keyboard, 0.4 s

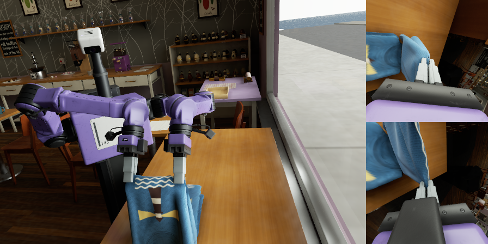R -206 398 629, -12 82 -56, -16 -57 -80, 9. L -56 398 598, -11 82 -56, -16 -57 -80, 7. Base. Camera 1444, -4 35 93, 99 11 0

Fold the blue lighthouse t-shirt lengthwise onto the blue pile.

R> d5 f19 w22 k1 x3 L> d5 f19 w22 k2 x1
